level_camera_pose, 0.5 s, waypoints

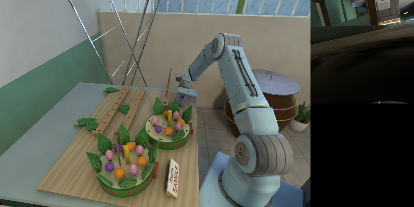R 123 516 770, -42 46 -78, 88 1 -47, 21. Base. Camera 547, 0 56 83, 100 -1 0
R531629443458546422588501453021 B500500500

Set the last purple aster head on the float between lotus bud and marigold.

R526606436476579444583487446016
